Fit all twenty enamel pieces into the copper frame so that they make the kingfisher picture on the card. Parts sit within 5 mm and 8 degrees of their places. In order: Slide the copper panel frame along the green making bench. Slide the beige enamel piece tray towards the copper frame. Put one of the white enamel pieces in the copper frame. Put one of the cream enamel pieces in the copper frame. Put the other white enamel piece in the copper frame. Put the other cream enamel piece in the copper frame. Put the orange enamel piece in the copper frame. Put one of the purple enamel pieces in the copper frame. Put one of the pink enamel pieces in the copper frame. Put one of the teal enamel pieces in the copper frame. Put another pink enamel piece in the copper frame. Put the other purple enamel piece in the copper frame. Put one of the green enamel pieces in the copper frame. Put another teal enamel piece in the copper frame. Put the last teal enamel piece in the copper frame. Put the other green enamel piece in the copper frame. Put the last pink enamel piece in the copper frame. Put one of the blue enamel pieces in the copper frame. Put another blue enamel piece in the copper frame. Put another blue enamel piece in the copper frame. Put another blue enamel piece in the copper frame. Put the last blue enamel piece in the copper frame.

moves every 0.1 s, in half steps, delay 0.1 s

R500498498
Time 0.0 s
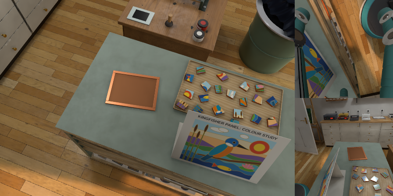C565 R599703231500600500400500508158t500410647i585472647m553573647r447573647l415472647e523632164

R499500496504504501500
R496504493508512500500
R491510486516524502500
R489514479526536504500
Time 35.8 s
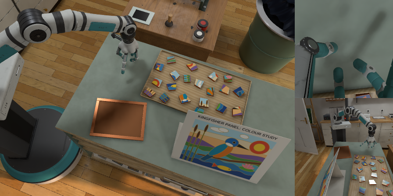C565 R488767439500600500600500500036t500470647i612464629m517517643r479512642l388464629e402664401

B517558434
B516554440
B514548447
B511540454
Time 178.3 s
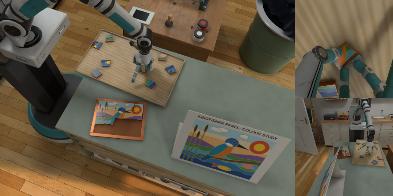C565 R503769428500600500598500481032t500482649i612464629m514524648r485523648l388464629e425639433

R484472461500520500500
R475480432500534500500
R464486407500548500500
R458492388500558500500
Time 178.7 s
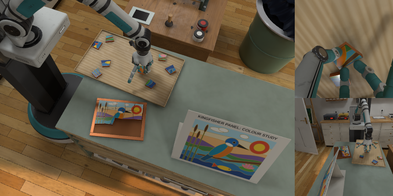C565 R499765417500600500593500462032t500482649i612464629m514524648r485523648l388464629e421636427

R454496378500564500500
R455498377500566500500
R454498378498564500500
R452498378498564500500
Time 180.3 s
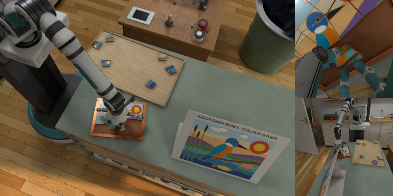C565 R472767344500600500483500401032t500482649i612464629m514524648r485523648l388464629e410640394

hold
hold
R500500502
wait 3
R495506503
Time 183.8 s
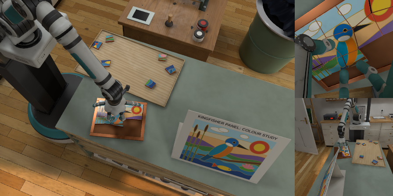C565 R468763359500600500517500402050t500463647i612464629m518525647r482525647l388464629e407632403

R481496619500416500500
R480498623502414500500
R480498623502414500500
R480498621502414500500
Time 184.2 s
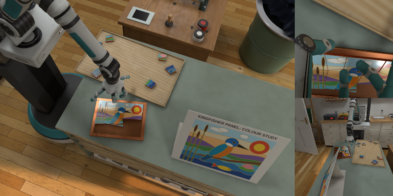C565 R465763386500600499574499433050t500463647i612464629m518525647r482525647l388464629e403624416

R480498621502414500500
R480500621502414500500
R478500620502414500500
R480498621502414500500
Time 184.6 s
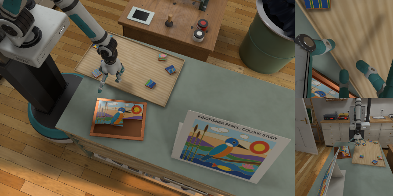C565 R461763410500600499599500485050t500463647i612464629m518525647r482525647l388464629e401621425

R480498621502414500500
R480498621502414500500
R480498621502414500500
R480498621502414500500
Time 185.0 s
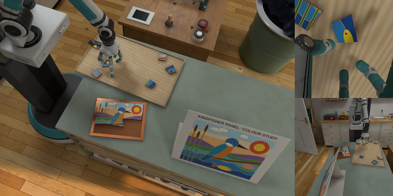C565 R457763441500600499583501556050t500463647i612464629m518525647r482525647l388464629e397618439

R481498619502414500500
R481500619502414500500
R481502619502416500500
R481506608502424500500
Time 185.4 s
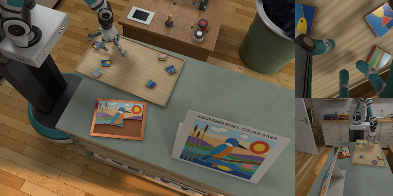C565 R453764467500600499531501595050t500463647i612464629m518525647r482525647l388464629e396618450

R484510593502434500500
R490512568502452500500
R494512542502470500500
R497506520502486500500
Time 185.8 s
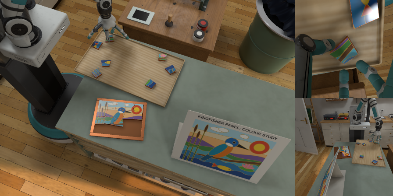C565 R450766483500600499493501600050t500463647i612464629m518525647r482525647l388464629e398620457

R497500503502496500500
R499498498
hold
hold
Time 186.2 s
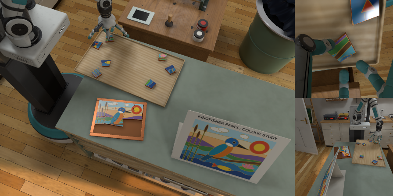C565 R450767484500600500491500600050t500463647i612464629m518525647r482525647l388464629e398620458

hold
hold
R499500498
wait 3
R499512498
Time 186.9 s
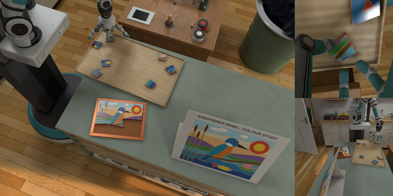C565 R450767484500600500491500600050t500463647i612464629m518525647r482525647l388464629e398621458

R499524496
R499522498
R498514500
R498506500
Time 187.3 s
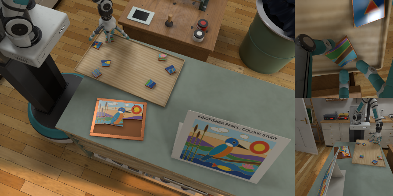C565 R450771483499600500491500600050t500463647i612464629m518525647r482525647l388464629e401622459

hold
hold
Rt500510501m497495501r503495501
hold
Rt500511500m497495501r503495501
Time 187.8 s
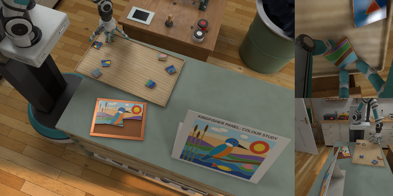C565 R450772483500600500491500600044t500468648i612464629m517524648r483523647l388464629e401623459

Rt500511498m495494499r504494499
Rt500515496m495493498r505494499
Rt500515495m494492497r505493498
Rt500517493m494491496
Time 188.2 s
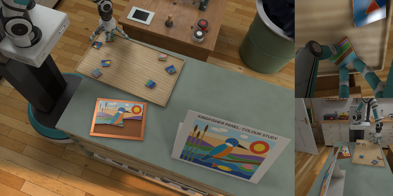C565 R450771483500600500491500600035t500475648i612464629m514521648r485521649l388464629e401623459

Rt500518491m495489495
Rt500518489m496487495
Rt500517490m498486495
hold
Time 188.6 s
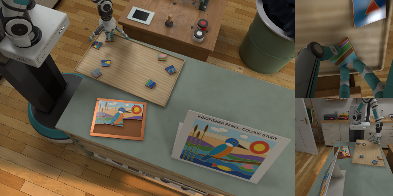C565 R450771483500600500491500600034t500477648i612464629m513522649r486522649l388464629e401623459

hold
R498486500
R499470496500504500500
R502466482500512498500
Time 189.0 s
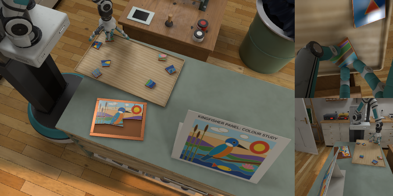C565 R451769483500600500491500600034t500477647i612464629m514523649r487523649l388464629e399621458

R505474460500524500500
R514482429500544500500
R522486405500564500500
R526492387500576500500
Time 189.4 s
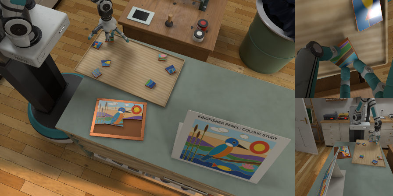C565 R453764472500600500517500598035t500478647i612464629m514523649r487523649l388464629e397619450

R527496377500582500500
R528498373498584500500
R528498373498584500500
R527500375498584500500
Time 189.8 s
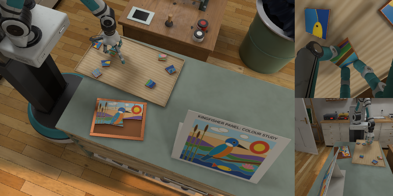C565 R459764449500600501566499575035t500478647i612464629m514523649r487523649l388464629e399619442

R530498373498584500500
R530498373498584500500
R528498373498584500500
R528500373498584500500
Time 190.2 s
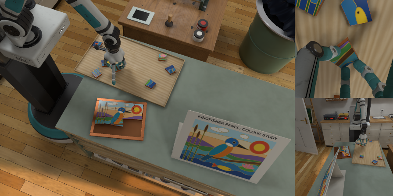C565 R466764417500600501599500512035t500478647i612464629m514523649r487523649l388464629e404622427

R530498373498582500500
R530498373498582501500
R530498373498584501500
R529498375498584500500
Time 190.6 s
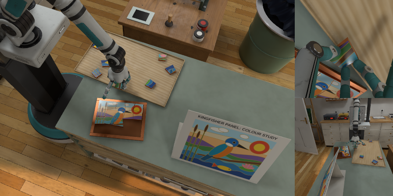C565 R472764389499600501587501450035t500478647i612464629m514523649r487523649l388464629e409628415

R527498375499584498500
R527500375498584500500
R527502377498582500500
R526504387498574500500
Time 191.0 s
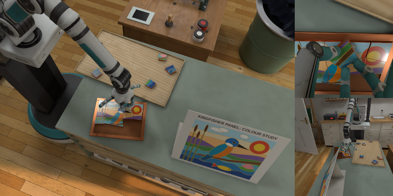C565 R478764365499600501546501411035t500478647i612464629m514523649r487523649l388464629e412635405

R521506402498564500500
R514510431498548500500
R510508459499530498500
R505504481499514498500
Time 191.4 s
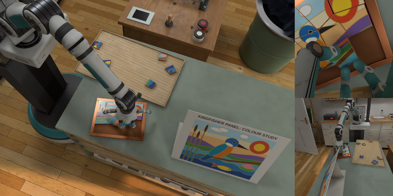C565 R483766344499600501499501400035t500478647i612464629m514523649r487523649l388464629e416646394

hold
hold
hold
hold
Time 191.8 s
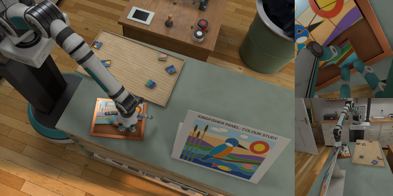C565 R484767341500600500492500400035t500478647i612464629m514523649r487523649l388464629e416648393

hold
hold
R497496503
hold
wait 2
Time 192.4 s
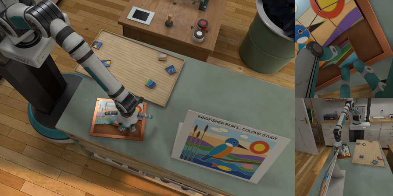C565 R484767342500600500493500400035t500478647i612464629m514523649r487523649l388464629e416647393

R499502504
R500506508500498500500
R500510508
R497510503
R493508504
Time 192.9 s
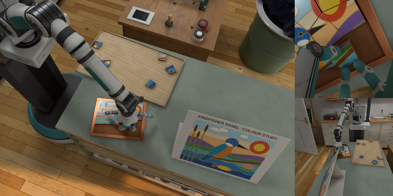C565 R484768343500600500493500400035t500478647i612464629m514523649r487523649l388464629e416648393

R490504508
R492504508
R495508503
R498506501
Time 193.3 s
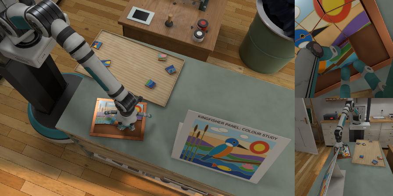C565 R483770344500600500493500400035t500478647i612464629m514523650r487524650l388464629e416648393

hold
hold
Rt500490499m502502500r493502499
Rt500493498m503504500r490500499
Rt500493498m504506500r489499499
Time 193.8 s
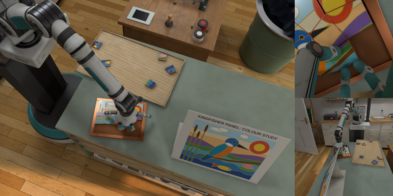C565 R483771344500600500493500400037t500476645i612464629m514523649r485523649l388464629e416648393

Rt500490501m502504501r490500499
Rt500493502m500500501r491500499
Rt500496502m498498500r494500498
Rm500498499r504500499
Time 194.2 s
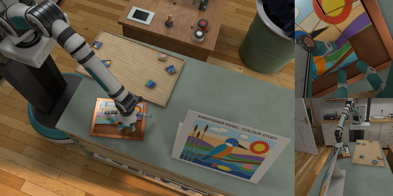C565 R483771344500600500494500400052t500465646i612464629m517527650r474524648l388464629e416648393

Rm502501499r508499499
Rm504502499r508499500
Rm503502499
Rm502500498
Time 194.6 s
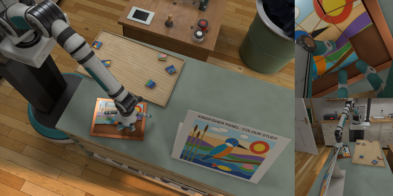C565 R483771344500600500493500400049t500465647i612464629m519527649r482523647l388464629e416648393

Rm500499498
hold
R498488500
R500478502
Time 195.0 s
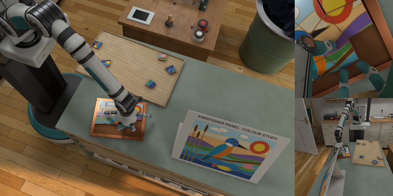C565 R483770344500600500493500400048t500465647i612464629m519526647r483523647l388464629e416647393

R505470515
R514468536
R527472562
R537482587
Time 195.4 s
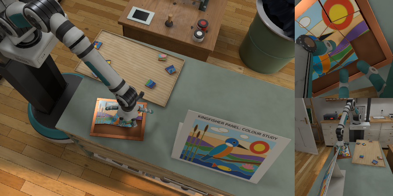C565 R486764352500600500493500400048t500465647i612464629m519526647r483523647l388464629e416643398

R546490603
R550496610
R549498614
R549498614
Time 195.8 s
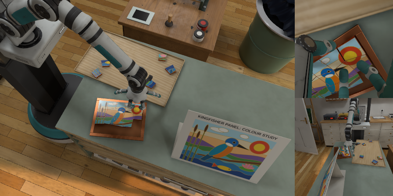C565 R496763372500600500493500400048t500465647i612464629m519526647r483523647l388464629e420642407

R552498613
R552498613
R550498612
R550498612
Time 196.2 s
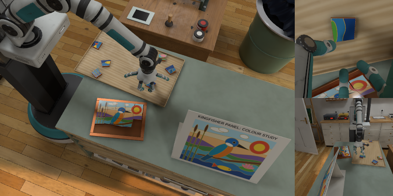C565 R508763398500600499493499400048t500465647i612464629m519526647r483523647l388464629e425643418

R550498612502502500500
R550498612
R550498610
R548502610500500498500
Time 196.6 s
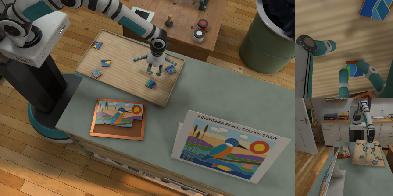C565 R521763426499600500492500400048t500465647i612464629m519526647r483523647l388464629e433650432

R544506601
R537510587
R525512561
R516510539
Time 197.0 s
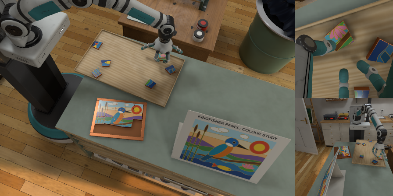C565 R529765444499600499492499400048t500465647i612464629m519526647r483523647l388464629e437657440

R507504516
R499500504
hold
hold
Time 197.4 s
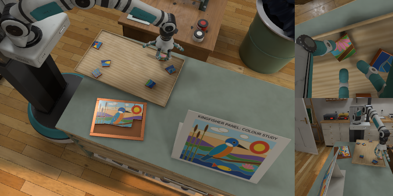C565 R531767447500600500492500400048t500465647i612464629m519526647r483523647l388464629e438661442

hold
hold
hold
R497496497
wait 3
R499512498
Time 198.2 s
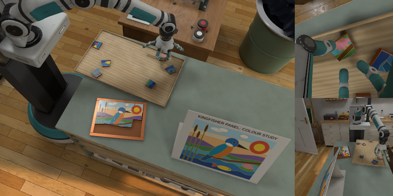C565 R531767447500600500492500400048t500465647i612464629m519526647r483523647l388464629e438660442

R499526498500498500500
R496524499
R496514499
hold
